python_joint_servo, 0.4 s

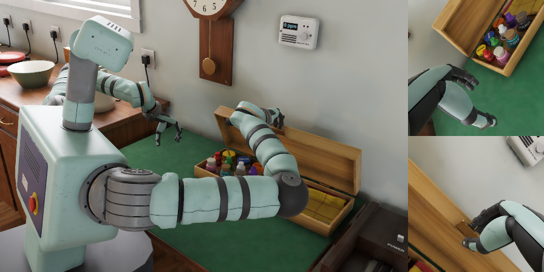R joints 87 46 -58 102 47 -76 88, 666 -35 223, 50 14 -86, 83 22 52, 15, tips 13 25 105, 18 53 105, 3 53 105. L joints 65 88 -46 141 88 -91 100, 443 237 132, -5 0 -100, -100 3 5, 60, tips 12 -3 105, 18 -75 105, 3 -75 105. Torso joints 152. Base. Camera -118 -790 733, 51 74 -45, 82 -57 0
right.servo_j([1.525, 0.806, -1.008, 1.776, 0.820, -1.329, 1.533])
right.gripper.move(0.015)
right.move_thumb(0.013, 0.025, 0.105)
right.move_index(0.018, 0.053, 0.105)
right.move_middle(0.003, 0.053, 0.105)
left.servo_j([1.142, 1.540, -0.808, 2.469, 1.534, -1.582, 1.750])
left.gripper.move(0.060)
left.move_thumb(0.012, -0.003, 0.105)
left.move_index(0.018, -0.075, 0.105)
left.move_middle(0.003, -0.075, 0.105)
torso.move(0.152)
base.move(0.000, 0.000, 0.000)

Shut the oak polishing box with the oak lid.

right.servo_j([1.424, 0.838, -0.998, 1.918, 0.650, -1.358, 1.633])
right.move_index(0.017, 0.053, 0.105)
right.move_middle(0.004, 0.053, 0.105)
left.servo_j([1.142, 1.539, -0.809, 2.468, 1.534, -1.583, 1.751])
